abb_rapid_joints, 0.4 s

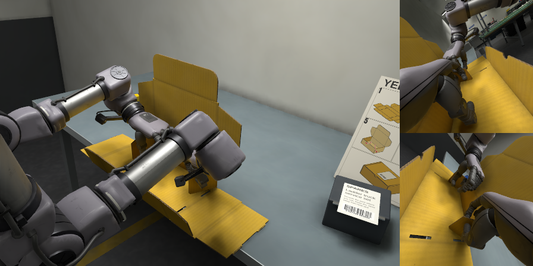R joints 6 -8 102 36 -77 -68, 504 -97 842, 27 16 -95, 38 88 26, 0, tips 15 37 107, 21 51 108, 5 46 61, -12 43 56, -28 40 51. L joints 16 -10 88 50 -93 -72, 479 17 847, 0 -38 -92, -12 92 -38, 34, tips 15 -13 111, 24 -81 113, 5 -44 74, -11 -40 65, -27 -37 59. Torso joints 491. Base. Camera 21 -539 1317, 66 59 -47, 68 -73 4
T_ROB_R: MoveAbsJ [6.2,-7.7,101.5,35.9,-76.8,-68.5], vmax, fine, tool0;
T_ROB_R: g_MoveTo 0.0;
T_ROB_R: Set_thumb [14.6,36.8,107.0];
T_ROB_R: Set_index [21.2,50.9,108.1];
T_ROB_R: Set_middle [5.0,46.2,61.2];
T_ROB_R: Set_ring [-11.8,43.0,55.6];
T_ROB_R: Set_little [-27.7,40.0,51.1];
T_ROB_L: MoveAbsJ [15.6,-9.7,88.2,49.6,-92.9,-72.3], vmax, fine, tool0;
T_ROB_L: g_MoveTo 34.0;
T_ROB_L: Set_thumb [14.8,-13.1,110.8];
T_ROB_L: Set_index [23.9,-80.7,112.9];
T_ROB_L: Set_middle [5.0,-43.6,74.1];
T_ROB_L: Set_ring [-11.3,-39.9,65.4];
T_ROB_L: Set_little [-27.0,-37.4,59.4];
Set_torso [490.6];
Set_base [0.0,0.0,0.0];

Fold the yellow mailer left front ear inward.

T_ROB_R: MoveAbsJ [5.8,-7.6,99.6,36.6,-75.8,-69.9], vmax, fine, tool0;
T_ROB_R: Set_thumb [18.1,53.5,99.4];
T_ROB_R: Set_index [20.3,36.4,98.7];
T_ROB_R: Set_middle [5.0,45.0,63.0];
T_ROB_R: Set_ring [-11.6,42.1,56.2];
T_ROB_R: Set_little [-27.5,40.1,51.0];
T_ROB_L: MoveAbsJ [5.1,7.5,110.5,70.1,-86.7,-58.5], vmax, fine, tool0;
T_ROB_L: g_MoveTo 35.1;
T_ROB_L: Set_thumb [15.3,-12.0,110.9];
T_ROB_L: Set_index [23.7,-81.0,112.3];
T_ROB_L: Set_middle [5.0,-43.7,74.5];
T_ROB_L: Set_ring [-11.4,-39.9,65.9];
T_ROB_L: Set_little [-27.3,-37.4,59.8];
Set_base [-0.1,0.0,0.0];
